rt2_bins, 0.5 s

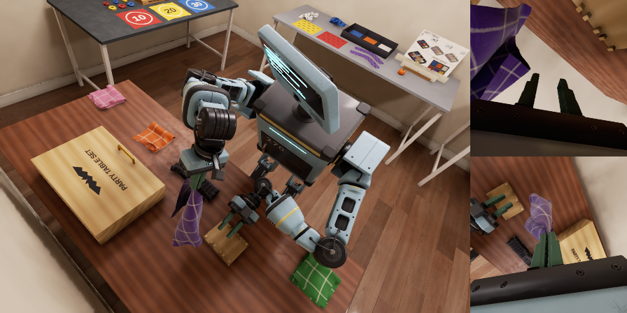R 584 -69 413, 21 -1 -98, 93 -31 21, 2. L 514 36 145, 93 -2 -37, -15 90 -42, 33. Base. Camera 871 170 1005, -57 -29 -76, -63 75 19

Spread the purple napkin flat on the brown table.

0 128 128 128 128 128 128 245 131 102 140 177 103 106 179 128 128 128
